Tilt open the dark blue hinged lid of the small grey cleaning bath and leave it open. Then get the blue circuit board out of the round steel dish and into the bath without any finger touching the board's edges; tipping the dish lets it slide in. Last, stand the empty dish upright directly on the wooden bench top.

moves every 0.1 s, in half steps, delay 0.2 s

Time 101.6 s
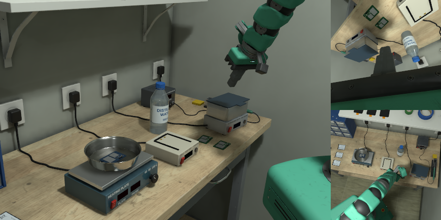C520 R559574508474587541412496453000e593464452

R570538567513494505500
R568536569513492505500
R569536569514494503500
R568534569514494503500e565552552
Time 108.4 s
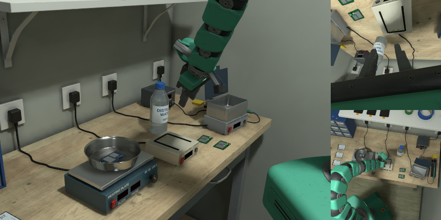C520 R521584490483586548439529427036e546475430

R428500414493480484500
R426498413493478484500
R426500411493478484500
R428500412493480484500
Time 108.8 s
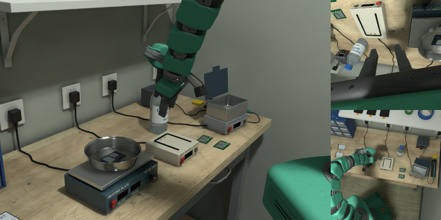C520 R506585471488590542454532417036e537475418

R428500412493480484500
R430502414493480482500
R427500416493480484500
R428504414493480484500
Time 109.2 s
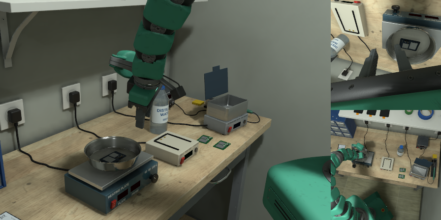C520 R491585452494593537471534410036e528476408

R432516423493480484500
R440532437495482487500
R458544465496488491500
R478546489496494497500
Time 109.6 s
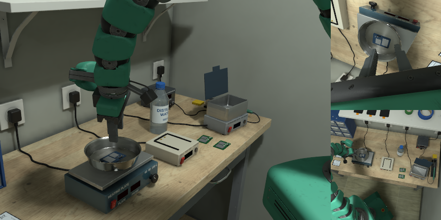C520 R476588435500595533489532406036e517480400

R491528502
R500510502
R500498498
hold
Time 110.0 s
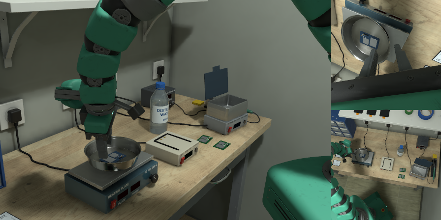C520 R472596432502595531493531405036e510488400

hold
hold
hold
R498498500
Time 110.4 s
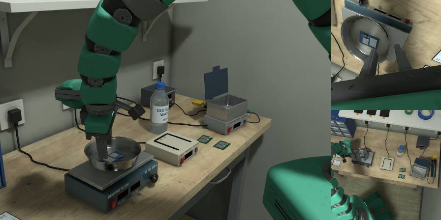C520 R472596432502595531493531405036e510487400

hold
hold
hold
R501518504500498498500
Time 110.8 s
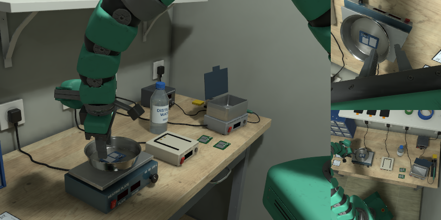C520 R472596432502595531493531405036e510488400

R500538508
R500548510
R500544512
R500540512
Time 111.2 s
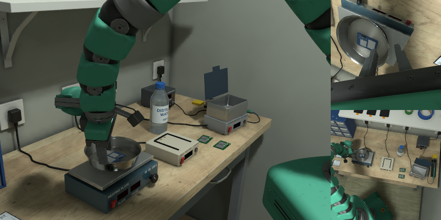C520 R472602433503595531495531405036e508491401

R500532510
R501518506
R500506502
hold
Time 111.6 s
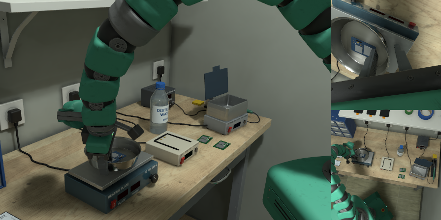C520 R472610436503595531495531405036e505498403

R500498500500500502464
hold
hold
hold
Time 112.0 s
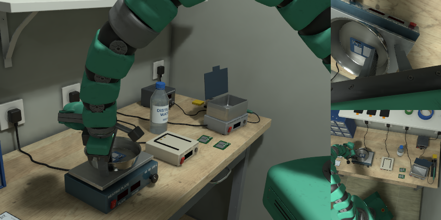C520 R472611436502595531494531405036e505499403

hold
hold
hold
hold
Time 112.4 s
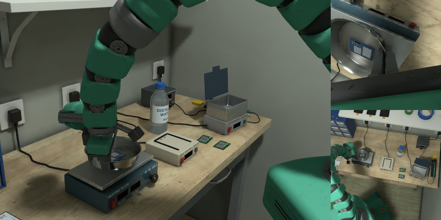C520 R472611436502595531494531405004e505499403

R504478503
R507456506
R513440509
R511440506502500498500
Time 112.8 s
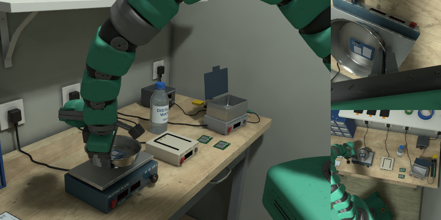C520 R472608437501595530494530405004e505497404

R507460504
hold
R498496500
hold
